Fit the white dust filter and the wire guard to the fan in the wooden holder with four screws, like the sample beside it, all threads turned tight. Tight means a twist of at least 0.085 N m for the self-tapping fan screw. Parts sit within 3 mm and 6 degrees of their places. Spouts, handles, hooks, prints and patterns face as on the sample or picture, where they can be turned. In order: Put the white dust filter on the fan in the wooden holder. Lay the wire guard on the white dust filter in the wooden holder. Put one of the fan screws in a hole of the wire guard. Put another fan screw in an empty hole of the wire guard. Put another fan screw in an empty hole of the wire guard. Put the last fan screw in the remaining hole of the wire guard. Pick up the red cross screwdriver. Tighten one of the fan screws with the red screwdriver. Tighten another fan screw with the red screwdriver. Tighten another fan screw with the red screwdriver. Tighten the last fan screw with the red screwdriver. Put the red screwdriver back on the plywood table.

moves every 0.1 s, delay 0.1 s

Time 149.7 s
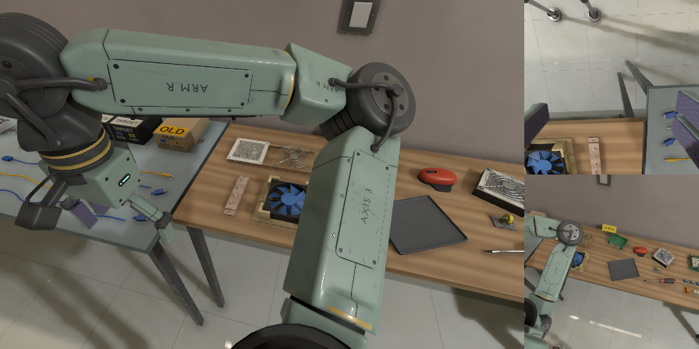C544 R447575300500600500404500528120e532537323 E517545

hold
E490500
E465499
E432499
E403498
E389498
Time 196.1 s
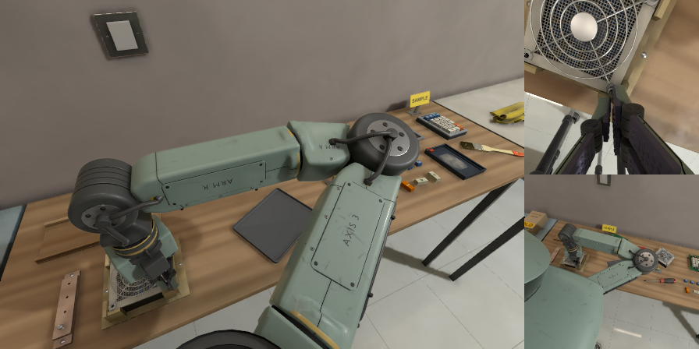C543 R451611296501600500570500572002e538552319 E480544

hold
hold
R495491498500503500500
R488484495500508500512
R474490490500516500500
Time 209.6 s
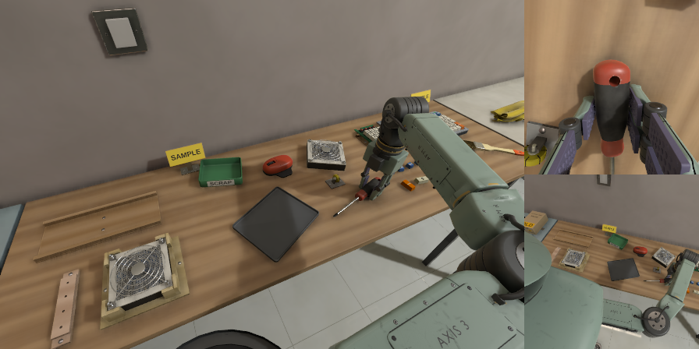C543 R576624370500600500560500420033e575568280 E480544

hold
R500500500500500500495
hold
hold
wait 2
R500487500
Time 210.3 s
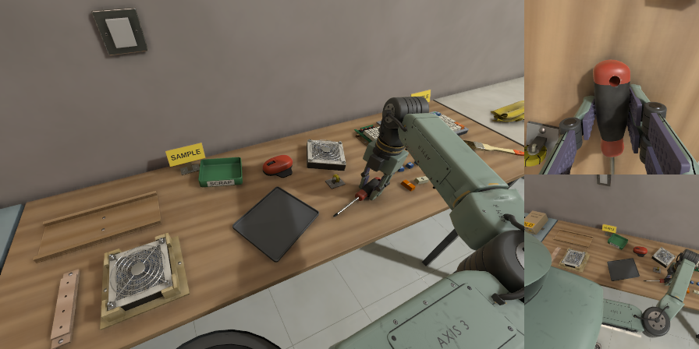C543 R576624370500600500560500420032e575568280 E480544

R500473500
R496463500500499500500
R489460500500497499500
R476469499501494498500
R462480499502491498500
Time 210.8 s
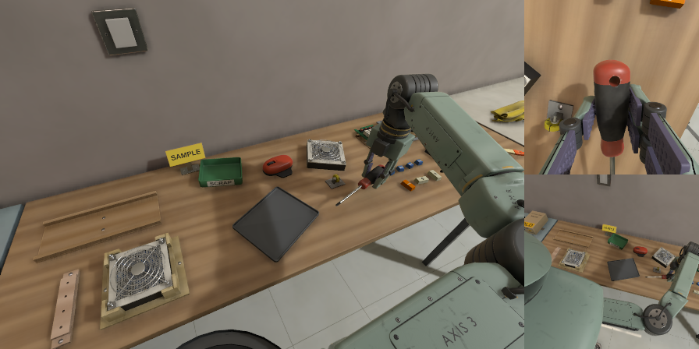C543 R572608370501600501563500422032e574559280 E480544

R453489499502489497500
R448495499502487497500
R446496499503486498500
R446496499503486498500
R446496499503487498500
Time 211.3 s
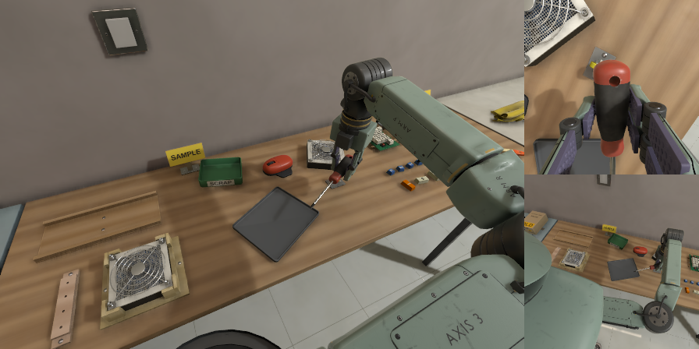C543 R545603369506600507579500439032e573555281 E480544

R446497499504487498500e493501515
R445497499504486499500e492501516
R447497499504487499500
R445496500504486499500
R445496499504486499500
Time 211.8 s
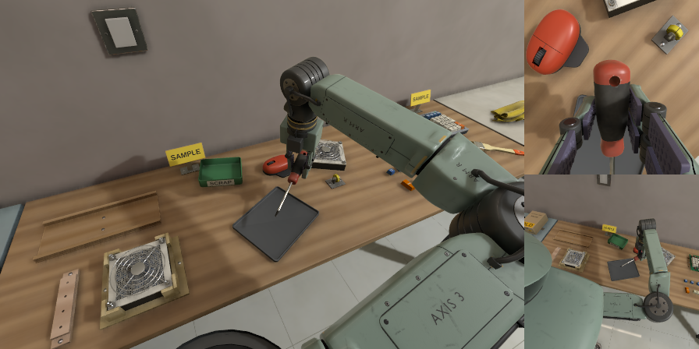C543 R515601368507598517592500461032e567553290 E480544

R446496499504487499500
R446496499504487499500
R444496499504486500500
R445496499505486500500
R447496499505487500500
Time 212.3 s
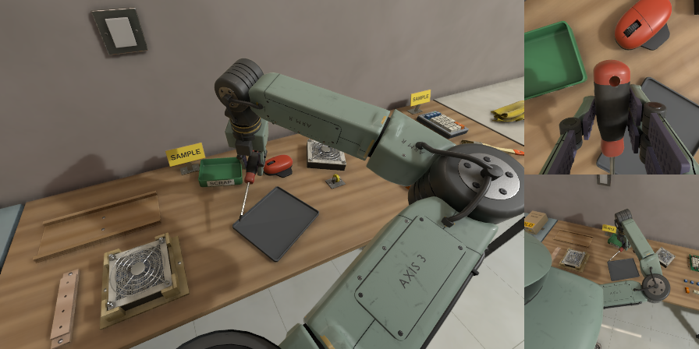C543 R484599367504596526599500486032e556550304 E480544

R447496499504487500500
R446496499504487500500
R445496499505486501500e471500524
R445496499505486501500e470502523
R446496499505486501500
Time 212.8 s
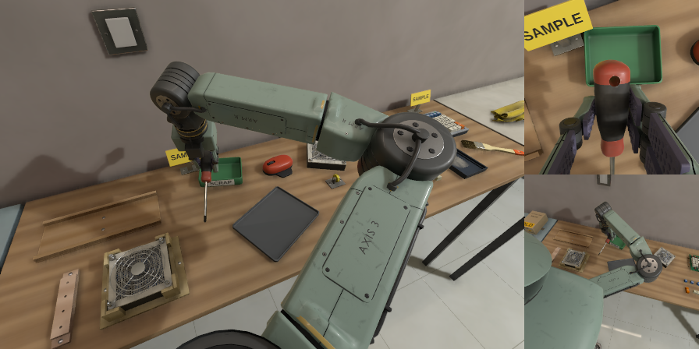C543 R455597366496594535599500512032e540549317 E480544

R445496499505487502500
R448496498504487502500
R456498497503489501500
R465501496503491501500
R477507491503493502500
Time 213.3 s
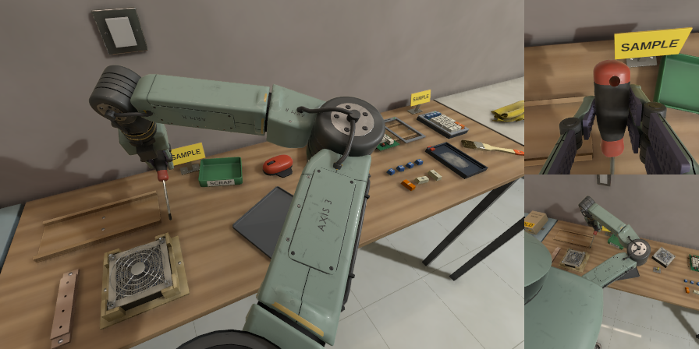C543 R427596365486591540594500534032e523548325 E480544

R490513486502496501500
R499515484
R504513486499499500500
R504508492
hold
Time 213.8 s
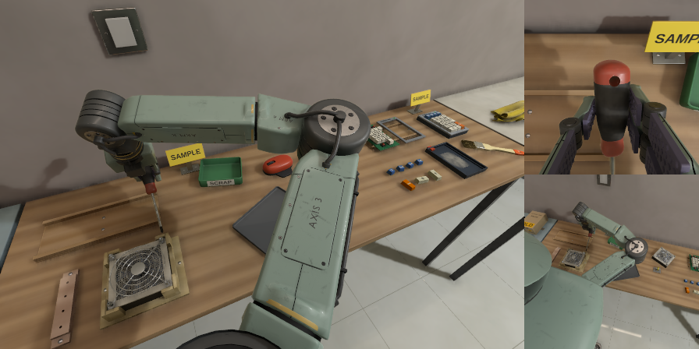C543 R424602358482590541592500540032e525550325 E480544

hold
hold
R502494495499500499500
R504488489497500498500
R505485487495500498500
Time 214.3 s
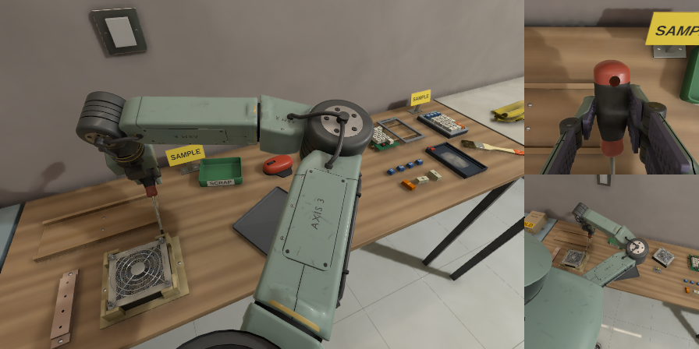C543 R425600355483591539592500540032e525549325 E480544

R506484487493500497500
R506482486492500496500
R506482484491500496500
R508483481491500496500
R509484480491500497500
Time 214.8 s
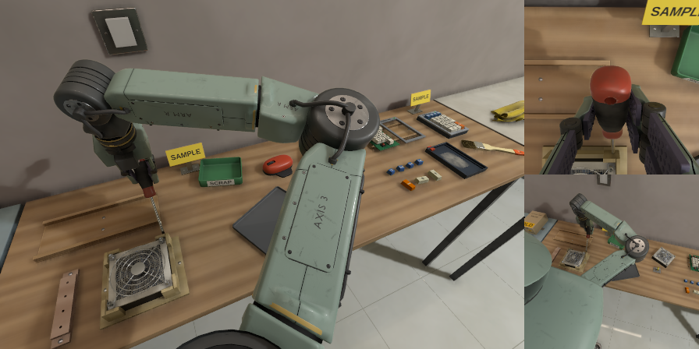C543 R428591347489596526592500540031e524544323 E480544

R509484479491500496500
R509486477490500496500
R509489477491500496500
R510492478491500496500
R509494479492500496500
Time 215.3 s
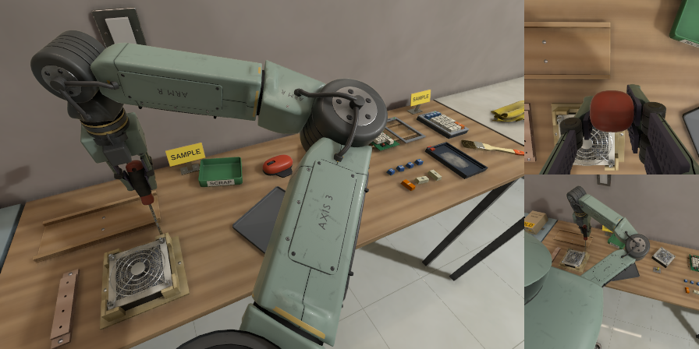C543 R434584335496599510592500540031e525540322 E480544

R508496481492500497500
R507497483493500497500e501502501
R505498487495500498500e500503502
R503499492496500499500
R501499497498500499490
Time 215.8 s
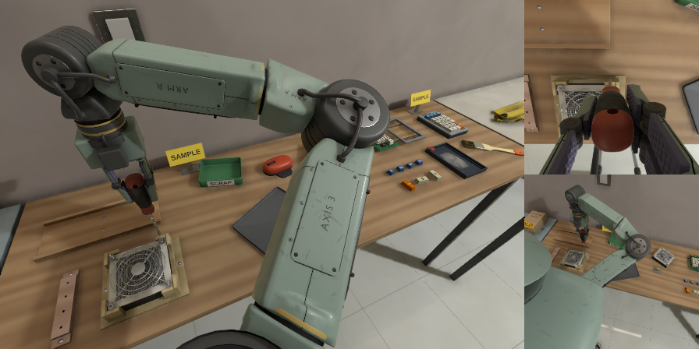C543 R437583327500600501592500540031e525541322 E480544

R500493501
R499485502
R499480502
R499479502
R499482502
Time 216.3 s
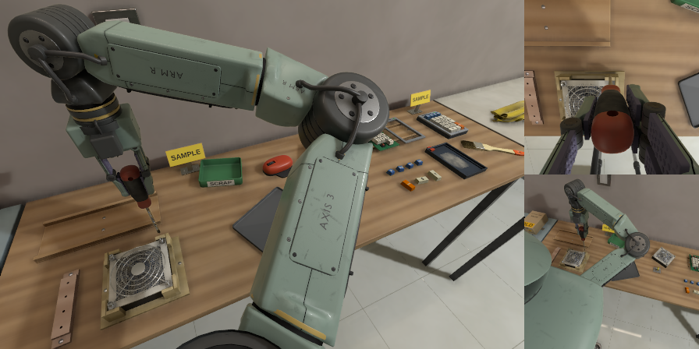C543 R437575328500600500592500540031e523537321 E480544

R499487502
R499493501
hold
hold
R501500500500488500500
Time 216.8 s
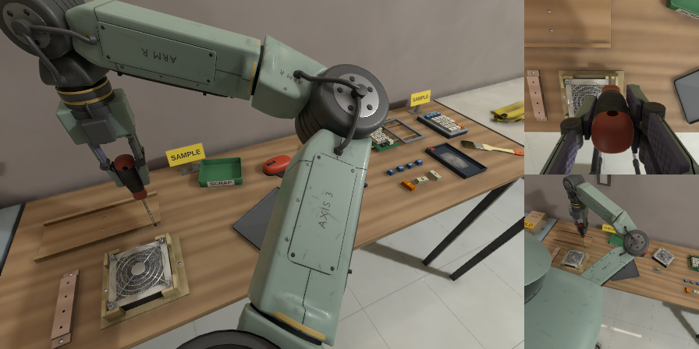C543 R436572328500600500592500540031e522536321 E480544

R501500499500475500500
R501499498500463500500
R501499497500455500500e501506502
R502499497500451500500e504497497
R502498497500450500500e503500499
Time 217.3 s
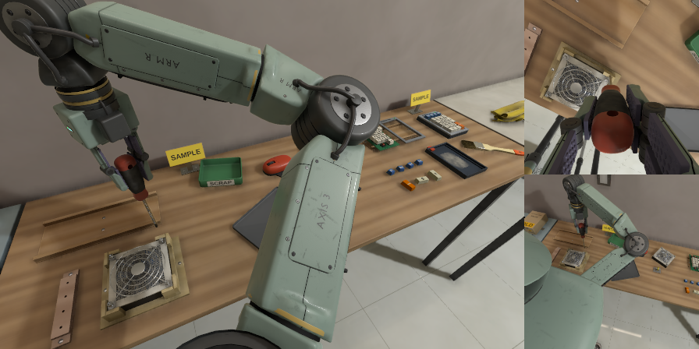C543 R437571327500600500543500590031e522539322 E480544

R502498497500449500500e503498498
R502500497500449500500e503500499
R502499497500449500500e503500499
R501499497500450500500e503498498
R501498497500448500500e502501500
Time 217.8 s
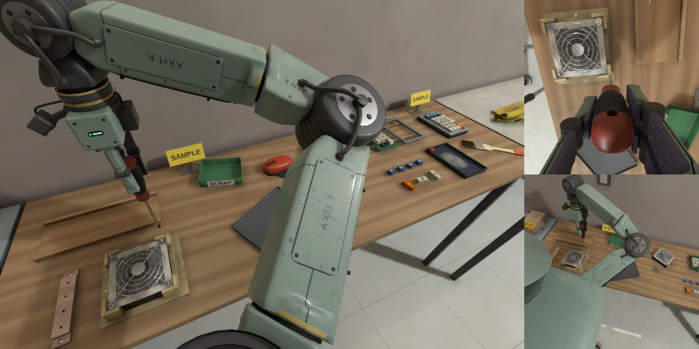C543 R438571325500600501451499587031e524539322 E480544

R502498497500449500500e502499499
R502499497500449500500e502500499
R502499497500449500500e502500499
R502499497500449500500e501499499
R502498497501449500500e500503501
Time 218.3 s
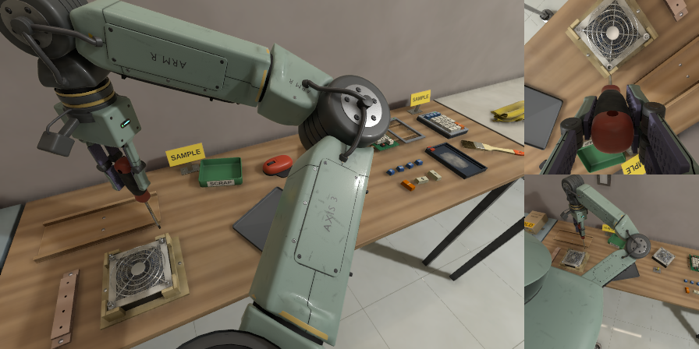C543 R439570324499600500400499509031e525539321 E480544

R501498497501449500500e501499499
R501499497500450499500e500500500
R502499497500452499500e501500500
R501500498500454500500e501499499
R501501499500467500500e503495496
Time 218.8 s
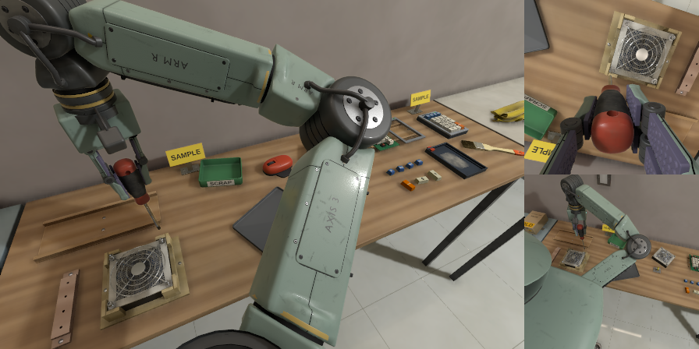C543 R440570322499600500433500426031e525539321 E480544

R501502499500478500500
R501501499500489500500
hold
hold
R500500499
R500502499
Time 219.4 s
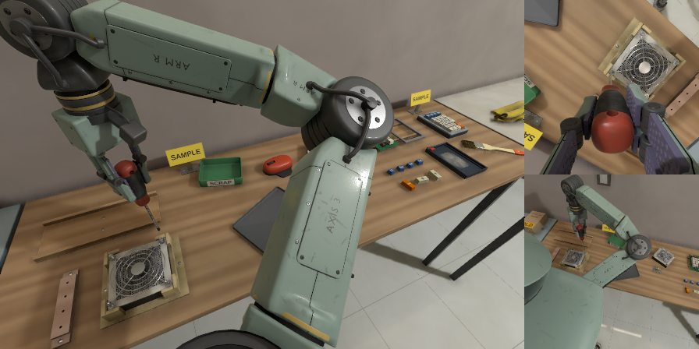C543 R440570322500600500450500414031e526540321 E480544

R500504498
R500505497
R499504497
R500504497
R500505497500499499500
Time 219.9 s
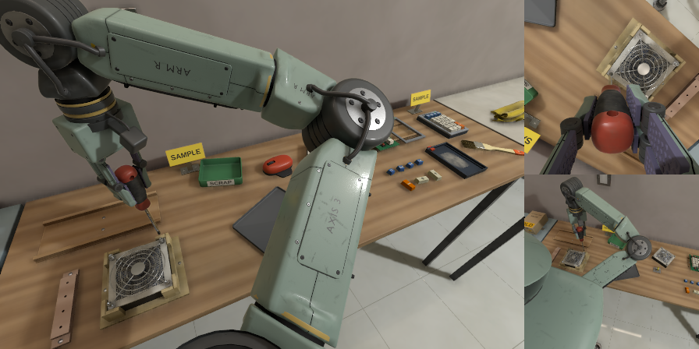C543 R440572321499600500449500414031e526541321 E480544

R500505499
R499505500500500500500
R499505501
R499505501
R498505501
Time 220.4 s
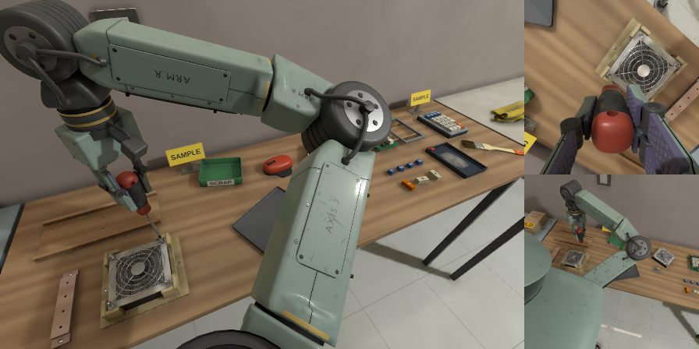C543 R440575320500600500450500413031e526542322 E480544

R498505501
R499505500e501498499
R500500500e500500500
hold
hold
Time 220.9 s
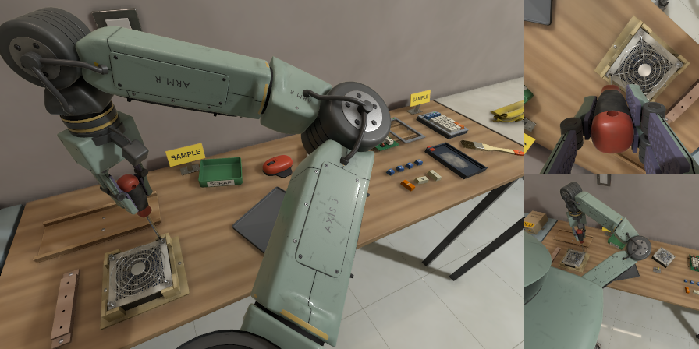C543 R439577321500600500450500413031e526543322 E480544

hold
hold
hold
R501502500500505500500
R500503500500513500500
R499503500500531500500
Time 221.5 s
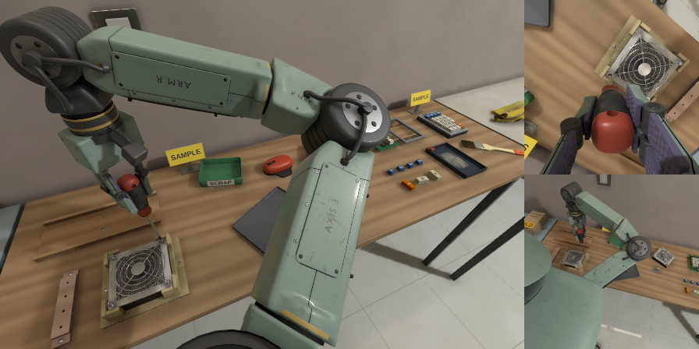C543 R439577321500600500442500418031e526542322 E480544

R499504500500548500500
R498504501500556500500e504479488
R498504501500557500500e501487493
R498503502500557500500e499497499
R499503502500558500500e499503502
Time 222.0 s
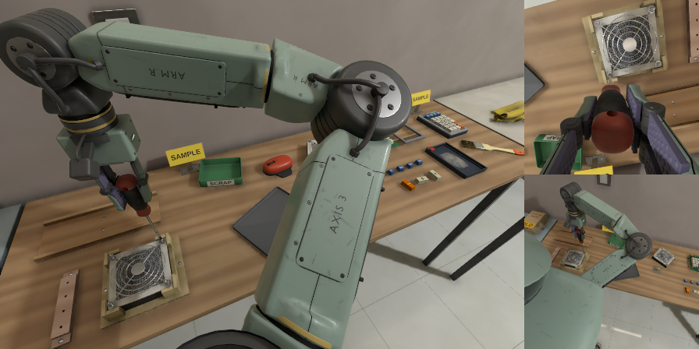C543 R438577321500600500400500504031e527534318 E480544

R500503503500557500500e500500500
R500503503500557500500e500500500
R500503503500558500500e500503501
R501503502500557500500e500501500
R501503502500558500500e502500499
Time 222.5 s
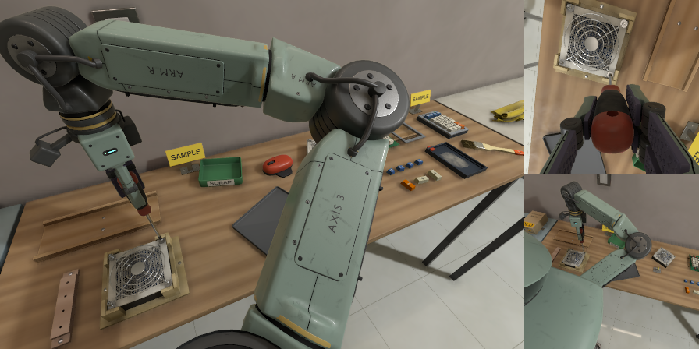C543 R438577322500600500456500590031e527533318 E480544

R502503502500557500500e501503501
R502503502500558500500e501503501
R502503502500558500500e501499499
R503503501500558500500e503499498
R503503500500557500500e504498497
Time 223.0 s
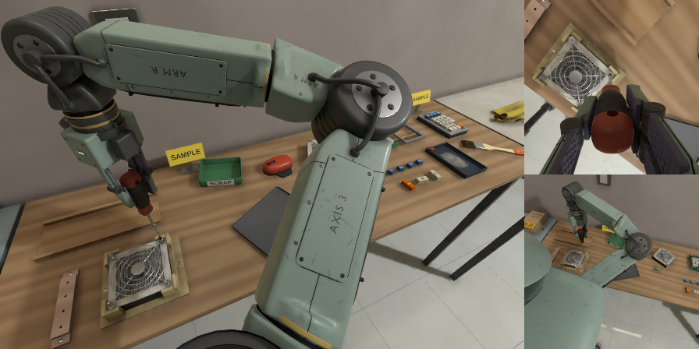C543 R439577323500600500559500581031e528534317 E480544

R503503500500557500500e502498498
R502503500499558499500e501502501
R502503499499558499500e500502501
R502503499500558499500e501498498
R502503498500556500500e501501499
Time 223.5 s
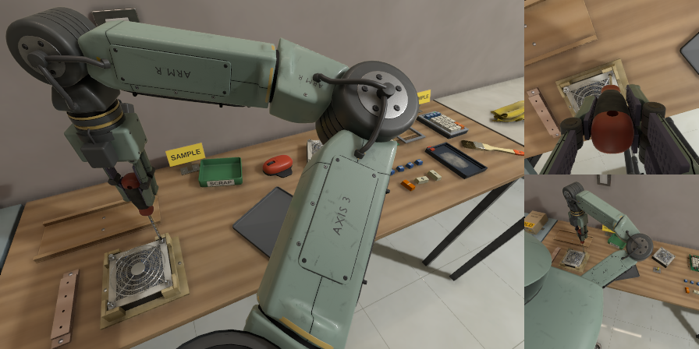C543 R440577322500600500599500487031e529533316 E480544

R501503498500558500500e501503501
R501503498499553500500e500498499
R500503499499546500500
R500503499500526500500
R500502499500509499500
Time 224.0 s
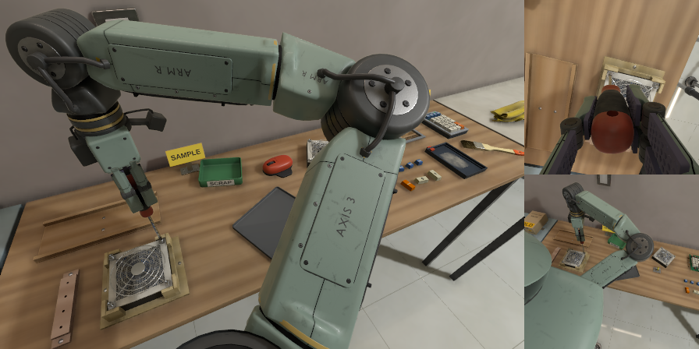C543 R440577322499600500555501417031e530530314 E480544

hold
hold
R501498500500497500500
R501494501500490500500
R500494502500470500500e496517512
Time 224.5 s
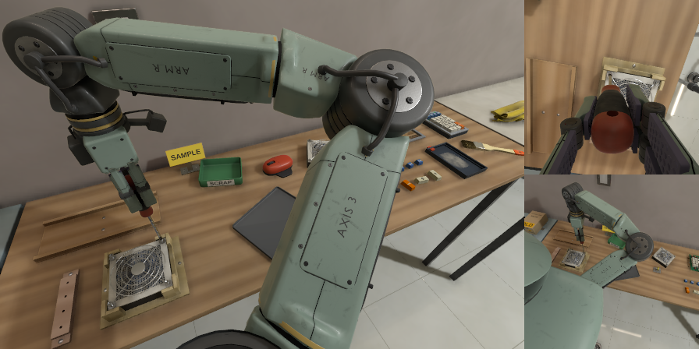C543 R441576321500600500560500420031e530530314 E480544

R499498502500451500500e493529519
R499500502500443500500
R499500502500441499500
R499500502500441499500e495510507
R498500501500440500500e499497499
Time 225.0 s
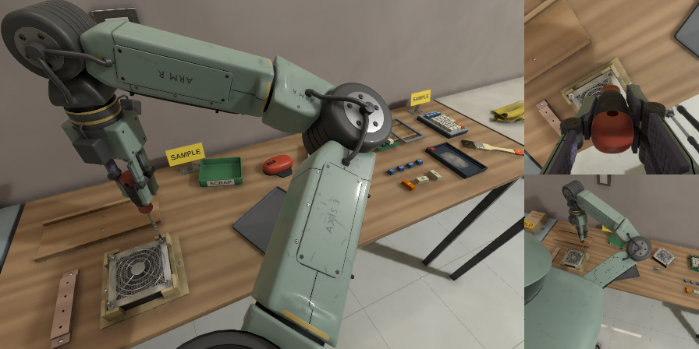C543 R440576323500600500599500511031e526542322 E480544

R498499501500441500500e501493497
R498500501500441500500e498498500
R497500500500442500500e498502502
R497500499500442500500e499499500
R498500499500441500500e499498500
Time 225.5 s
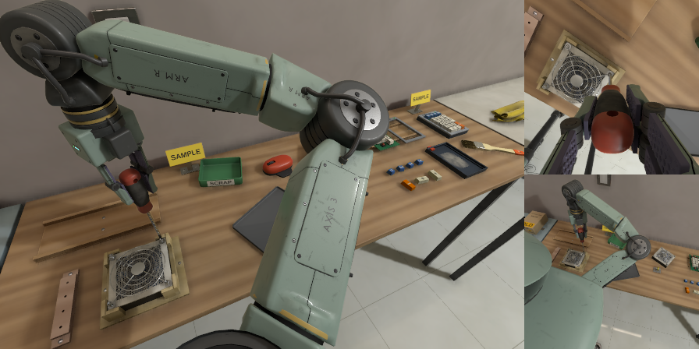C543 R439575323500600500533500594031e525541322 E480544

R499500498500441500500e499501501
R499500498500442500500e499499500
R499500498500440500500e499502501
R499499498499440500500e498503502
R500500498499441500500e499500500
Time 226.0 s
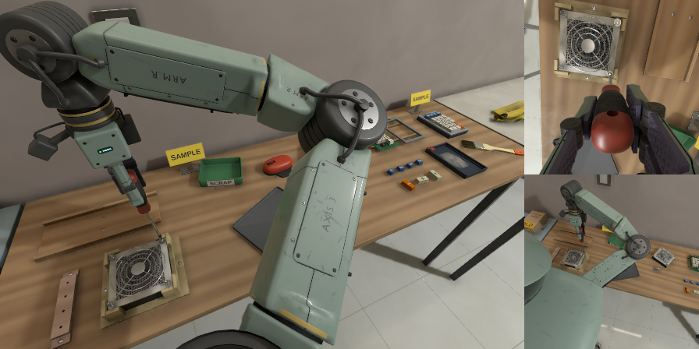C543 R438576322500600500429500571031e524542323 E480544

R501500498500442500500e501498499
R501499497500441500500e500502501
R501499498500441500500e501501500
R502500499500442500500e502498498
R502500499500446500500e503500499
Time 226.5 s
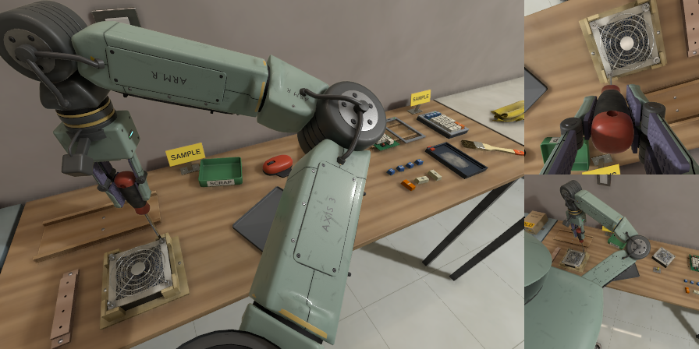C543 R439575321500600500405500468031e525541322 E480544

R502500499500453500500e503497498
R501500499500472500500e502495497
R500499500500489500500
hold
R500500500
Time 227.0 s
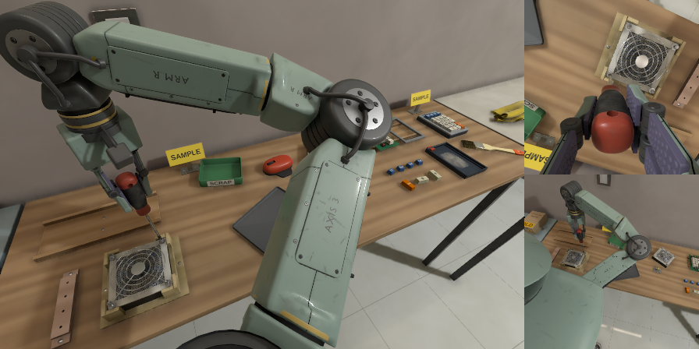C543 R439575321500600500429500429031e526541322 E480544

R500501500500501500500
R500504500500505500500
R500507500500513500500
R500505500500531500500e505485491
R499503501500549500500e505474485
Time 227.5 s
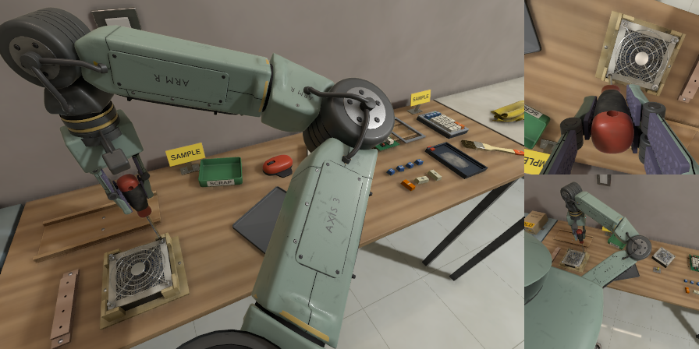C543 R439577321500600500414500449031e527538320 E480544

R498502501500558500500e502484491
R498502502500558500500e499497499
R498502503500559500500e498497499
R499502503500560500500e499500500
R500502502500559500500e499505503
